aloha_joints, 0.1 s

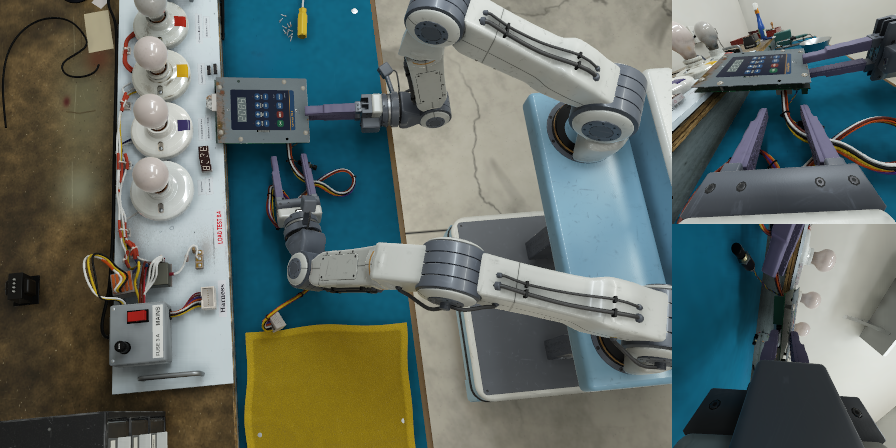R joints 24 65 131 -22 -103 -103, 769 -303 933, 100 -4 -2, 2 13 99, 17. L joints -18 78 62 100 66 33, 819 -216 902, 9 -97 -22, -99 -7 -13, 48. Torso joints 720. Camera 797 260 2021, -5 -29 -96, -100 9 2
[-0.310, 1.354, 1.091, 1.740, 1.143, 0.576, 0.60, 0.416, 1.134, 2.278, -0.387, -1.806, -1.801, 0.21, 0.720]

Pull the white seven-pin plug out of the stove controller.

[-0.322, 1.364, 1.075, 1.750, 1.138, 0.580, 0.60, 0.414, 1.129, 2.281, -0.383, -1.799, -1.799, 0.00, 0.720]
